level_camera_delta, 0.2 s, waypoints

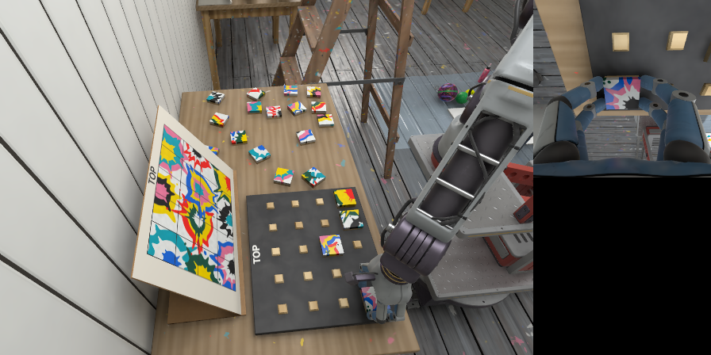R 231 713 232, 0 100 -1, -10 1 100, 48, tips 19 -32 146, 18 32 147, -18 32 146, -18 -32 146. Camera 746, -1 78 63, 100 1 0

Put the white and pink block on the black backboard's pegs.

R500492500500500500509t500495500i500506500m500506500r500494500
